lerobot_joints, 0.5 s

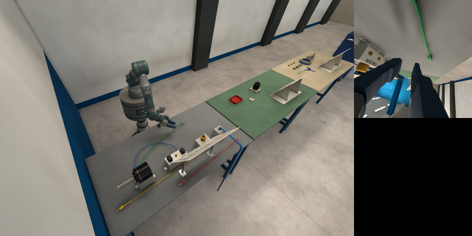R joints 2 44 122 -88 -48 17, 526 169 110, 22 74 -64, -96 27 -1, 28. Torso joints 281. Base. Camera 1373 -310 1196, -60 36 -72, 50 87 2
{"j1.pos": 1.8, "j2.pos": 43.7, "j3.pos": 122.1, "j4.pos": -87.6, "j5.pos": -48.3, "j6.pos": 17.4, "grip.pos": 31, "t1.pos": 281.2, "forward.pos": 0.0, "left.pos": 0.0, "turn_left.pos": 0.0}

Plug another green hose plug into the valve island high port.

{"j1.pos": -9.6, "j2.pos": 48.2, "j3.pos": 116.6, "j4.pos": -98.1, "j5.pos": -51.0, "j6.pos": 18.6, "grip.pos": 31, "t1.pos": 281.2, "forward.pos": 0.0, "left.pos": 0.0, "turn_left.pos": 0.0}
